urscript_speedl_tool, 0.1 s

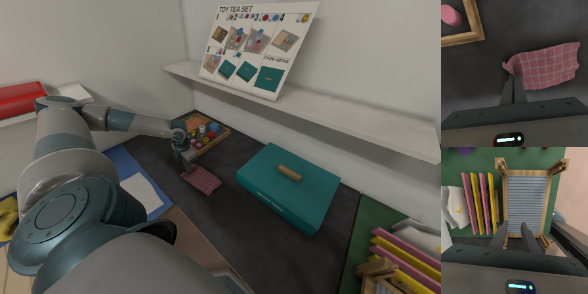R 515 396 -54, -2 100 2, -77 0 -64, 37. L -163 604 482, 2 100 0, 72 -2 -69, 3. Base. Head 38 42. Camera 1378, 0 67 74, 100 0 0

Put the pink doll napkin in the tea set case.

speedl(in_tool([0.000, 0.000, 0.000, 0.00, 0.00, 0.00]), a=5) # right
rq_move(182) # right
speedl(in_tool([-0.002, 0.006, -0.033, 0.00, 0.00, 0.00]), a=5) # left
rq_move(244) # left
set_base([0.000, 0.000, 0.00])
set_head([0.00, 0.00])
